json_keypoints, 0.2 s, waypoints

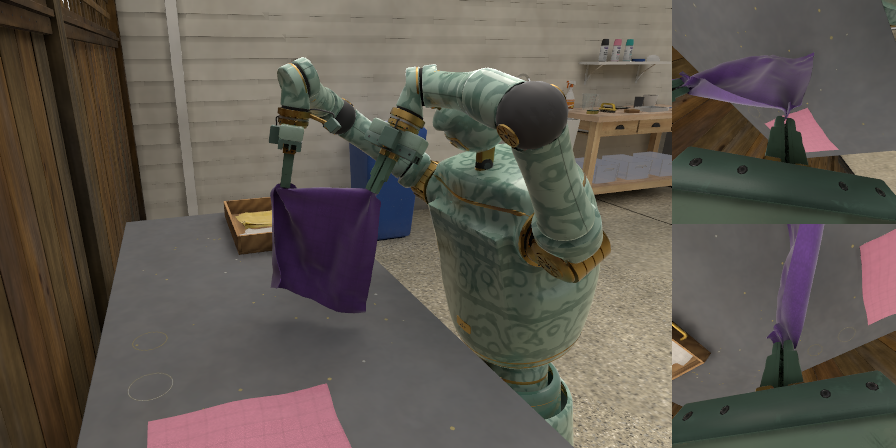R 564 -115 311, 17 1 -99, 27 96 5, 2. L 418 22 322, 46 1 -89, -56 78 -28, 2. Base. Camera 781 855 563, -30 -89 -33, -95 32 0
{"right": {"points": [544.3, -116.3, 429.6, 561.4, -126.1, 310.7, 567.4, -104.6, 311.9]}, "left": {"points": [363.3, 21.4, 428.9, 411.9, 30.6, 319.0, 424.2, 13.6, 325.3]}, "base": [0.0, 0.0, 0.000]}

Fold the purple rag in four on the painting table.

{"right": {"points": [539.2, -119.3, 407.7, 555.8, -129.8, 288.8, 562.7, -107.7, 290.1]}, "left": {"points": [359.2, 17.2, 423.4, 407.6, 26.5, 313.4, 420.2, 8.5, 319.8]}}
